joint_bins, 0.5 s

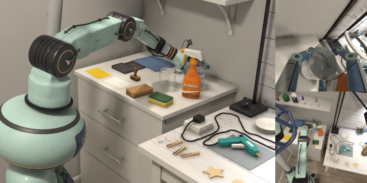R joints -60 78 42 96 -57 23, 525 596 91, 89 -3 -46, -3 -100 0, 67, tips 0 -30 153, 34 23 150, -44 31 150. Torso joints 282. Camera 348 -1417 870, -6 91 -41, 100 7 2

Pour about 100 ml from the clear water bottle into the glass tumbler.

127 123 133 128 130 133 91 128 130 127 131 128 129 127 127 128 128
